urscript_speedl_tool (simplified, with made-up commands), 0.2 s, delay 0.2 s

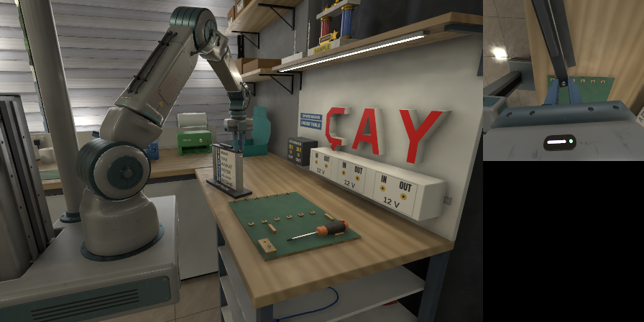R -14 195 952, 0 100 0, 90 0 43, 17. Base. Camera 1285, 0 25 97, 100 2 0

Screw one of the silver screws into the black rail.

speedl(in_tool([-0.002, 0.004, -0.004, -0.01, -0.01, -2.06]), a=5)
rq_move(202)
set_base([0.000, 0.000, 0.00])
